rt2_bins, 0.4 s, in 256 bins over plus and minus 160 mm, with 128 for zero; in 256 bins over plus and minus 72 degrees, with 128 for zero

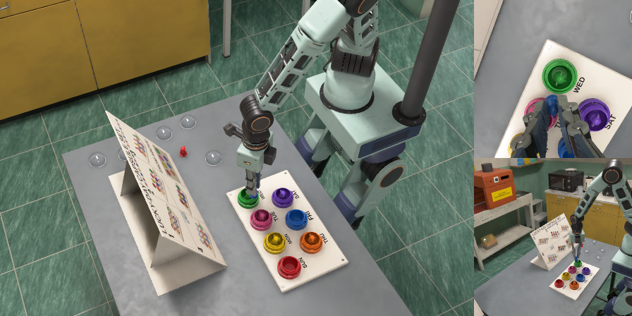R 362 96 917, 0 0 -100, -76 -65 0, 14. Base. Camera 786 894 2160, -27 -57 -78, -90 43 0

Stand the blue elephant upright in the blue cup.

0 79 180 125 128 128 75 240 128 128 128
